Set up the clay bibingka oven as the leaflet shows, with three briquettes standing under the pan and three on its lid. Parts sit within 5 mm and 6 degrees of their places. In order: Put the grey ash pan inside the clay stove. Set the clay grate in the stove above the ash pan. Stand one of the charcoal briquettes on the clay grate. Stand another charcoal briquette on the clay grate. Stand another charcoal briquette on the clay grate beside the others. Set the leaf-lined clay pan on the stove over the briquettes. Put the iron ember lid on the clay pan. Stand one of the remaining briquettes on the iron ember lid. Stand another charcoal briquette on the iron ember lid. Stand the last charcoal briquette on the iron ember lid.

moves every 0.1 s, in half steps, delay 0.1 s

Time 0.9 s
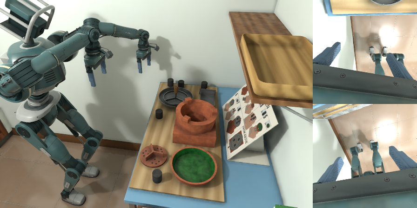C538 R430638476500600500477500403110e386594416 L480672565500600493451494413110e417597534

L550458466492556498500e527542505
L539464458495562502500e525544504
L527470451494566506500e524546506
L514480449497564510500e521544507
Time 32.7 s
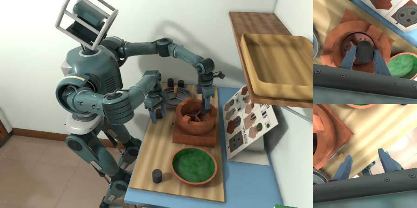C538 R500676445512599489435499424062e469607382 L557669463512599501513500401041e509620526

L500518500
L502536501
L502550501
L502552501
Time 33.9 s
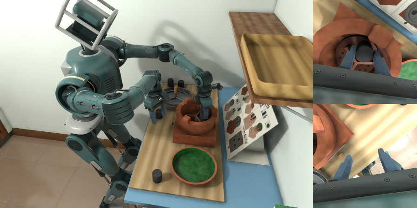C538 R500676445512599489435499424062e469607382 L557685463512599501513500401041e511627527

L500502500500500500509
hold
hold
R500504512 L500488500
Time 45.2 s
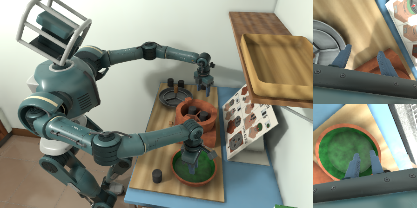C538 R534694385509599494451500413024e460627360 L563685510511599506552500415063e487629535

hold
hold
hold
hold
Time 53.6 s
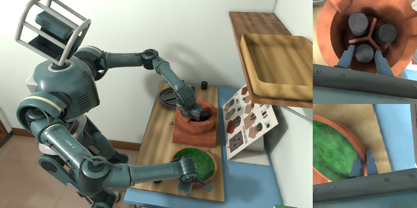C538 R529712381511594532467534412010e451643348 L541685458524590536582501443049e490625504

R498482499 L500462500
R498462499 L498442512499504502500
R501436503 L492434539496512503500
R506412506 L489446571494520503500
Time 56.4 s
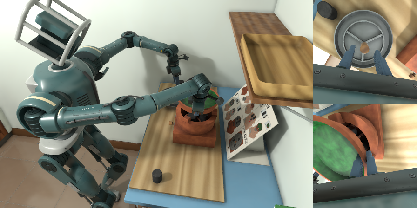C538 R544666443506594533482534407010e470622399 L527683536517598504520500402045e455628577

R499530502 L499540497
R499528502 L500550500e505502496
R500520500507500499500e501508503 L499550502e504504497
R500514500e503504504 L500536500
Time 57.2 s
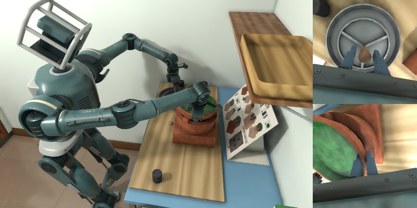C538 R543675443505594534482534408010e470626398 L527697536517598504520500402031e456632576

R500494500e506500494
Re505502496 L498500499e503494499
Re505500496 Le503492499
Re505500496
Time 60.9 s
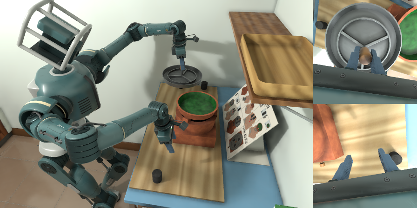C538 R513682407530595507484512402062e447612349 L533643511516599499493500400025e469610559

R443554437484502487500 L532474399499514497500e541478417
R451546444485502490500 L533486397498514499500e536482413
R462534457489502492500 L533498397500516500500
R476522473494502494500 L531510401501516498500
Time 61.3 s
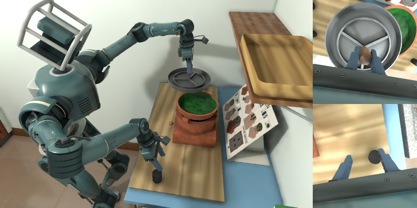C538 R500694392540592494482502402062e437615338 L541638487516599497480500402025e480605536

L528518403501514498500
R497502496 L523520417500512500500
L518518437500510500500
L511512463
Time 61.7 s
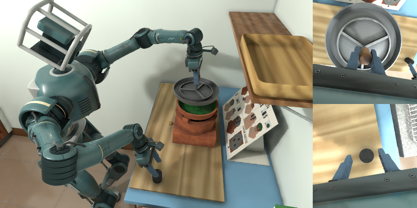C538 R498696390541591493482501402062e436616337 L546641470516599496471501404025e484606522

L504504484
L499498497
hold
hold
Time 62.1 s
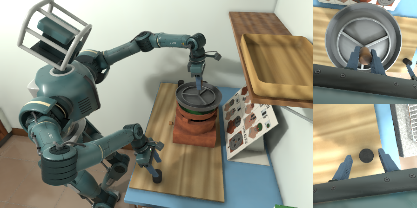C538 R498696390541591493482500402062e436616337 L547643464516599495469501405025e485607517

hold
hold
R501500498 L499496502
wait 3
R497520501e512502502 L500512500498502499500e504496514
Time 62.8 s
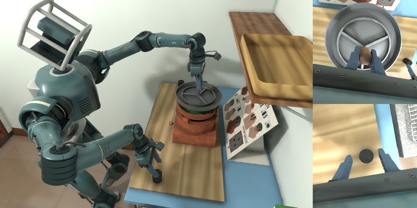C538 R498696390541591493482500402062e436616337 L547643465516599495469501405025e485607517

R497538501e514522499 L500526500
R499542502e513536498 L500530500
R500538500500500500460e508534498 L498524499
R500526500500498500460 L498516499
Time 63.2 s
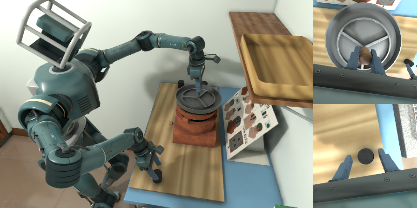C538 R498702390541591493482500402062e438620337 L547648465516599494468500405025e486608520

R499518502500498500460 L499512502
R500510500498500499460 L499506502
R498504499500500500460
R498504499500500500490
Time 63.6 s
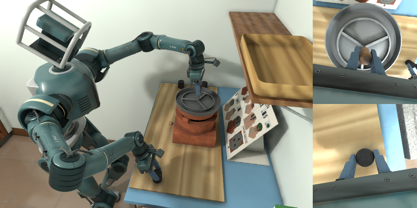C538 R498706390541591492482500402041e439623337 L547651465516599495468500405025e486609521

R498504499499500502490
R498504499499500502490
hold
hold
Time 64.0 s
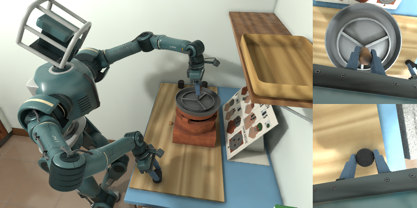C538 R498706390541591493483500402041e439623337 L547651465516599495468500405025e486609521

hold
hold
L500500500500500500515
hold
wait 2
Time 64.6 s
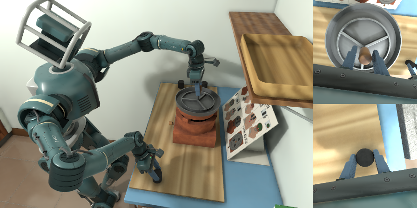C538 R498706390542591493483500402041e439623337 L547651465516598495468500405040e486609521

R500500500 L500498500
R501480503 L500478500
R506454510500498500500 L500452500
R518428530500492500500 L499426506
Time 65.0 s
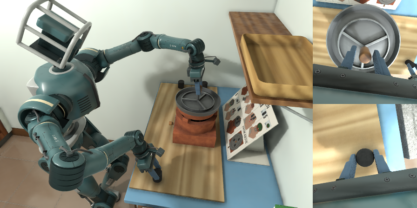C538 R499702391541591493483500401041e439621337 L547646465516599495468500405040e485607519

R528416549500488500500 L498418520500496500500
R534412562500488500500 L497454555500488500500
R537414566500488500500 L494502590501482498500
R538414568500486500500e529454548 L494532606499478497500
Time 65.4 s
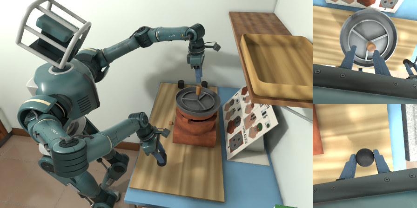C538 R505684403541591496492500400041e444612344 L547637475517598496475501403040e483604526

R538416568500486500500 L493542605498478499500
R540418569500488500500 L493546601500478500500
R541420570500488500500 L494550599501478498522
R542422573501486498500 L493552601501476498500
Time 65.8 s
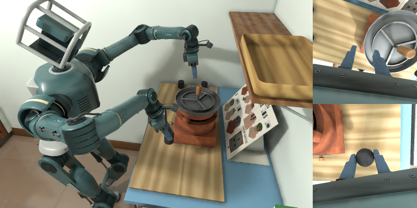C538 R513668416541591500500500400041e449606353 L545645495519598498489500401040e480607541

R544424574501486498500 L491552600500476500500e467524569
R546428575501486498500 L492552598500478500500e466524563
R549432577500488500500 L493554596501478498500e466528559
R552438581500488500500 L493558596501478498500e463530555
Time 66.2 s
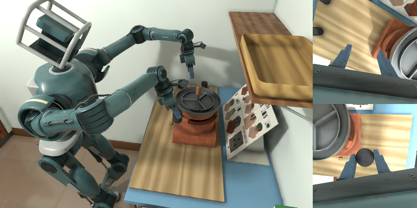C538 R523652431541591504510500401041e455601366 L544656516520598502506500400062e473613556

R554448584501486498500 L493558596501478498500
R561466584501486498500 L491558595501478498500
R563486577501488498500 L492560594501478498500
R552508560501492498500 L492562594501478498500
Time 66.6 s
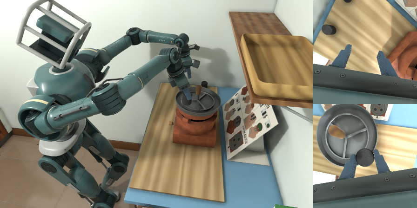C538 R536643451540591509521500402041e463602392 L542670539521598506524500403062e463621569

R536520538499494497500 L492562594501476498500
R521518516 L490562593501476498500
L490562590501478498500
L491562588501478498500
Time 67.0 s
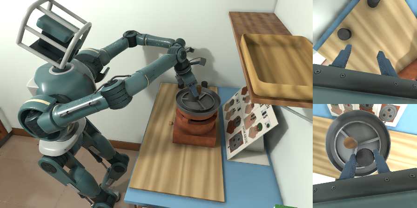C538 R541646456541591509523500403041e465605399 L541682556521597509539500408062e459626574

L492560582501480498500
L494548565501484498500e489508508
L496534545501488498500
L497516521
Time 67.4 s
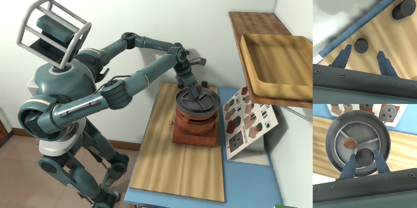C538 R541646456541591509523500403041e465605399 L540694572521597512552500414062e454630577

hold
L500500500
hold
hold
hold
L501500498
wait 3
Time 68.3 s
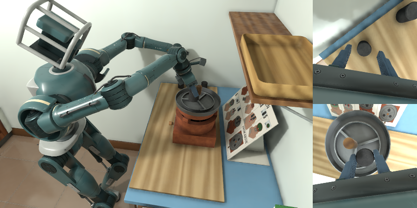C538 R541646456541591509523500403041e465605399 L539695573521597513552500415062e454630577

R500518500503500499500e506498485 L500520500e506492497
R500536500e508504481 L501538498
R503542499 L501544498
R500538500 L500540500500500500460
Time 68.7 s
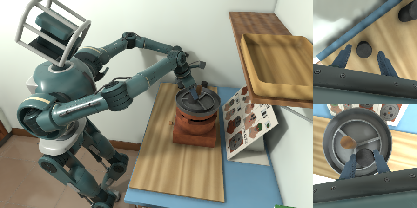C538 R542652456541591511523501403041e466607397 L540701573520597513552500415062e456630577

R500526500 L499528502500500500460
R500518500 L500518500500500500460
R500510500 L500510500500500500460
L500504500500500500490
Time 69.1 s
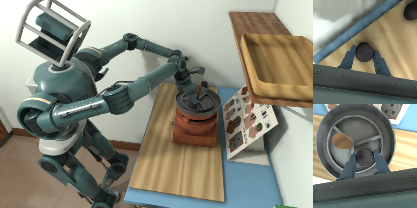C538 R541656456541590511523501403041e467608396 L540705573520597513552500415041e456631576

L500506500500500500490
L500504500500500500490
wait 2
R500502500500500500510
R500502500500500500509
hold
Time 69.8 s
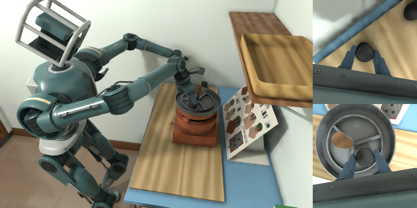C538 R541656456541590511523501403050e467608396 L540705573520597513552500415041e456631576

R502500501
R502486501 L501492498
R499464502 L500472496
R480452496 L506446481500504500500
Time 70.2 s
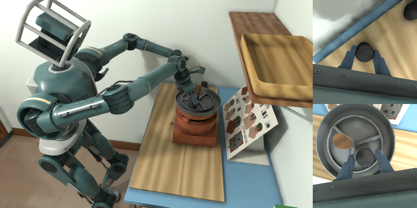C538 R542653456541591511523501403050e466607396 L540703573520597513552500415041e456631576

R444456485 L514428458500506500500
R417474477500500500540 L523422437500508500500
R402492476 L526422428500510500500
R394508477 L529428422499510502500
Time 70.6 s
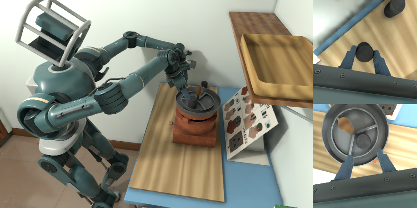C538 R529647453542590511523501403060e463601388 L543689563521597512548500412041e458628575

R391516479 L528432420500510500500
R394524481e470478447 L529434418500510500500e537466461
R399528484e473480458 L527434417500510500500
R414530487e481488469 L528436415500510500500
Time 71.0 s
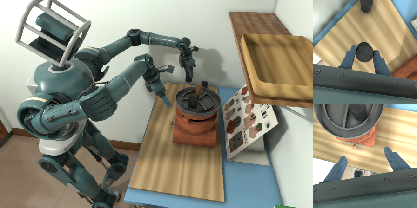C538 R504651449542590511524501403090e455595373 L549673544521597510541501409041e467620566

R436526492e488494480 L527440412500510500500
R462518495 L527442412498510499500
R483508498 L526444411498510499500
L525446409500510500500
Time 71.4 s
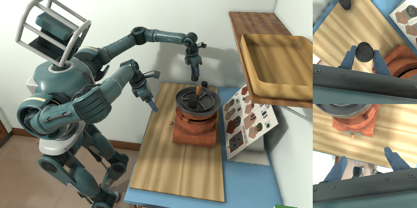C538 R494655448541590511524501403090e454594370 L555660525522597508534500406041e475614554

L522448405500510500500
L520452404501510498500
L520454404501510498500
L517458402500510500500
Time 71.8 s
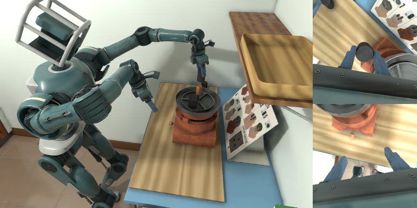C538 R494655448541590511524501403090e454594370 L559650505523597507527501404041e482609538

L514462398500510500500
L511470397500510500500
L507478395500510500500
L502490396500510500500
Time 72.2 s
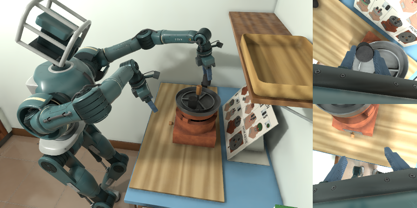C538 R494655448541590511524501403090e454594370 L561643483523597505519501402041e486607518

L494500399501508498500
L490510415499508497500
L489514437498506499500
L491514463500504500500
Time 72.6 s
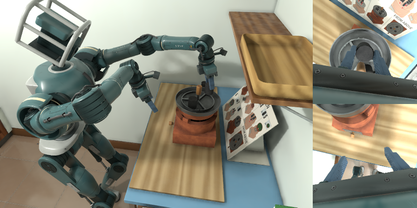C538 R494655448541590511524501403090e454594370 L559645465524597504514500401041e486608505

L495506484500502500500
hold
hold
hold
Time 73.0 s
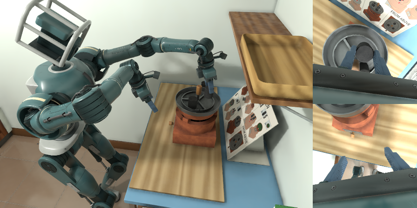C538 R494655448541590511524501403090e454594370 L559646462524597503513500401041e486608504

L500500500
L500502500
L502518501
L501534503
L501540503
L499534502
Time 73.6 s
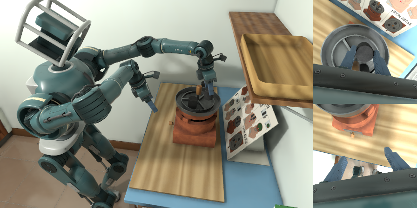C538 R494655448541590511524501403090e454594370 L559650463524597503513500401041e487610507

L500526500
L500518500
L500510500
L500504500
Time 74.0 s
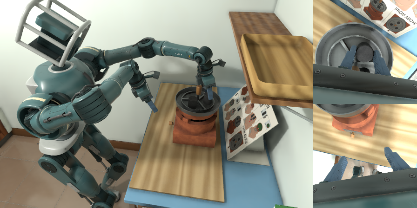C538 R494655448541590511524501403090e454594370 L559655463524597503513500401041e488612508

hold
hold
L500502500500500500510
L500502500500500500509
hold
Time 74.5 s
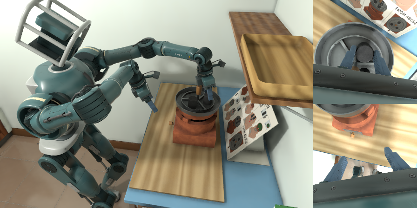C538 R494655448541590511524501403090e454594370 L559656463524597504513500401050e488612508

hold
L500486500
L500464500
L504452518501498498500
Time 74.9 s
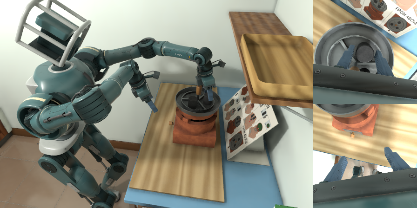C538 R494655448541590511524501403090e454594370 L559654463524597503513500401050e487611507

L513458551500496496500
L521480582501492494500
L522506601501492494500e496494575
L521524603501492494500
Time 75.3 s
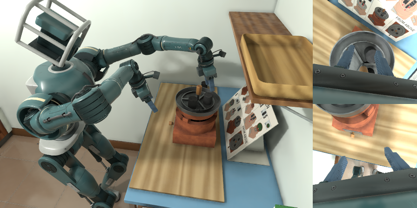C538 R494655448541590511524501403090e454594370 L562647472526596505516500401050e487609513

L520534602501492494500
L518540601502492492513
L518544601502492492500
L518544601501492494500
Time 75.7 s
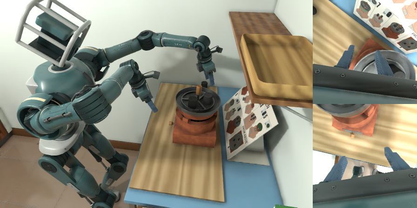C538 R494655448541590511524501403090e454594370 L566655497532595508523500403058e485612533

L519546599501492494500
L517548598502492492500
L518548596504492493500
L516550595504492493500
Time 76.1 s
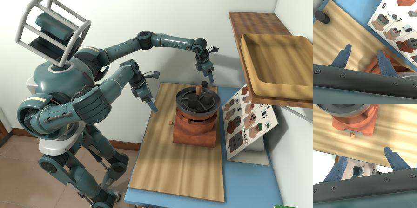C538 R494655448541590511524501403090e454594370 L570665518536593511528500404063e482617544

L516552595502490492500
L515554597501490494500
L516552595501492494500
L516554593504492493500
